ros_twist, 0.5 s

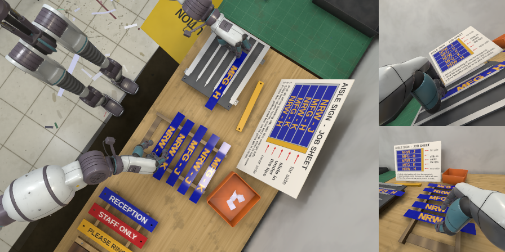R 571 -100 72, 0 58 -82, 100 1 0, 25, tips 21 27 153, 22 90 155, 9 55 93. L 643 388 83, 60 -1 -80, -80 -1 -60, 0, tips 29 -53 100, 28 -47 148, 8 -54 93. Base. Camera 670 -19 1041, -4 6 -100, 84 55 0

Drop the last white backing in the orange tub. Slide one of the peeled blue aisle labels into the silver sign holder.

right_twist: {linear: {x: 0.000, y: 0.000, z: 0.000}, angular: {x: 0.00, y: 0.00, z: 0.00}}
right_gripper: {position: 0.025}
right_thumb: {thumb_x: 0.000, thumb_y: 0.000, thumb_z: 0.000}
right_index: {index_x: 0.000, index_y: 0.000, index_z: 0.000}
right_middle: {middle_x: 0.000, middle_y: 0.000, middle_z: 0.000}
left_twist: {linear: {x: 0.000, y: -0.230, z: 0.008}, angular: {x: 0.00, y: 0.00, z: 0.00}}
left_gripper: {position: 0.000}
left_thumb: {thumb_x: 0.000, thumb_y: 0.000, thumb_z: 0.000}
left_index: {index_x: -0.004, index_y: -0.024, index_z: 0.012}
left_middle: {middle_x: 0.000, middle_y: 0.000, middle_z: 0.000}
cmd_vel: {linear: {x: 0.000, y: 0.000}, angular: {z: 0.000}}
